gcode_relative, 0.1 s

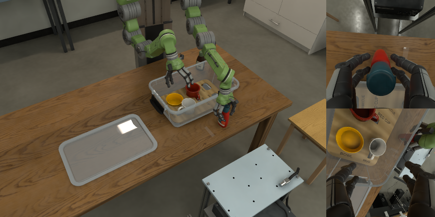R 583 -61 994, 37 16 -92, 70 60 39, 112, tips 19 -64 147, 18 64 147, -18 64 147, -18 -64 147. L 742 151 838, 20 4 -98, 24 -97 1, 45, tips 18 30 146, 18 -31 147, -18 -32 147, -18 32 147. Base. Camera 1581 -501 1939, -65 22 -72, 33 94 0

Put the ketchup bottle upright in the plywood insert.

T1 G91 G1 X0.0 Y0.0 Z0.0 A0.0 B0.0 C0.0 S112.2
T2 G91 G1 X0.0 Y0.0 Z0.0 A0.0 B0.0 C0.0 S36.6
T2 M100 (thumb) 0.0 -1.6 0.0
T2 M100 (index) 0.0 1.4 0.0
T2 M100 (middle) 0.0 1.4 0.0
T2 M100 (ring) 0.0 -1.4 0.0
